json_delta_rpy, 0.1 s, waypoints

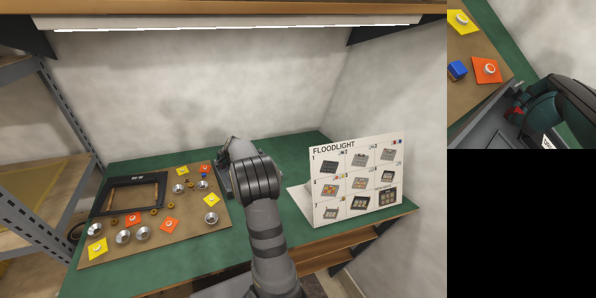R 597 -53 48, 2 -5 -100, 99 11 2, 7, tips 13 28 104, 18 47 105, 3 47 105. Base. Camera 16 132 620, 75 -24 -62, -31 -95 0

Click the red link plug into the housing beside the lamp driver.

{"arm": {"position": {"x": -0.1, "y": 2.2, "z": 2.9}, "rotation": {"roll": 0.0, "pitch": 1.4, "yaw": 0.4}, "grip": 0.00, "thumb": {"thumb_x": 7.1, "thumb_y": 43.8, "thumb_z": -32.4}, "index": {"index_x": -2.7, "index_y": -29.9, "index_z": -19.0}, "middle": {"middle_x": 1.4, "middle_y": -17.0, "middle_z": -10.2}}, "base": {"forward": 0.1, "left": 0.1, "turn_left": 0.0}}
